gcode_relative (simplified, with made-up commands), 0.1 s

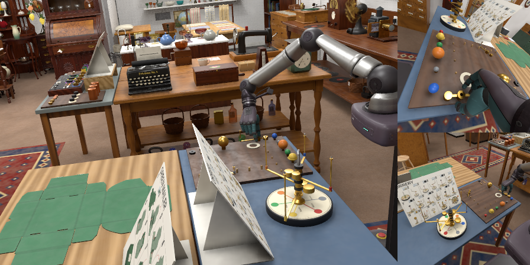R 489 -260 31, -21 9 -97, 40 92 0, 23, tips 15 21 124, 15 73 125, 6 43 74, -10 40 66, -21 39 60. Base. Camera 773 1422 736, -1 -93 -36, -99 5 -9

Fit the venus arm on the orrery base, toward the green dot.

G91 G1 X0.0 Y0.0 Z0.0 A0.0 B0.0 C0.0 S23.0
